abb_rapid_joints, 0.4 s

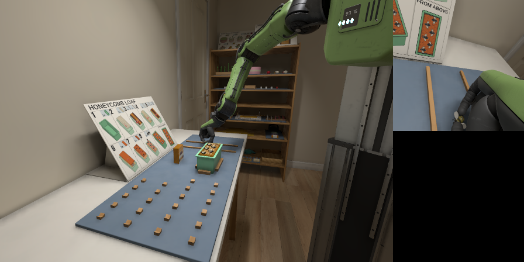R joints -63 76 102 -48 146, 207 -560 31, 12 3 -99, 24 -97 0, 5, tips 18 31 107, 18 59 108, 7 44 69, -10 42 61. Torso joints 813. Base. Camera 604 262 330, -38 -89 -25, -92 39 -1
MoveAbsJ [-63.3,75.9,102.4,-47.8,146.0], vmax, fine, tool0;
g_MoveTo 5.2;
Set_thumb [17.5,31.5,106.8];
Set_index [18.1,59.4,108.2];
Set_middle [6.6,44.0,68.5];
Set_ring [-9.8,41.5,60.7];
Set_torso [812.8];
Set_base [0.0,0.0,0.0];

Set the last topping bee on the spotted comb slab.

MoveAbsJ [-61.0,83.5,90.2,-23.0,131.4], vmax, fine, tool0;
g_MoveTo 2.2;
Set_thumb [17.5,32.9,105.6];
Set_index [18.1,57.3,107.2];
Set_ring [-9.8,41.0,61.4];
Set_base [0.1,0.0,0.0];
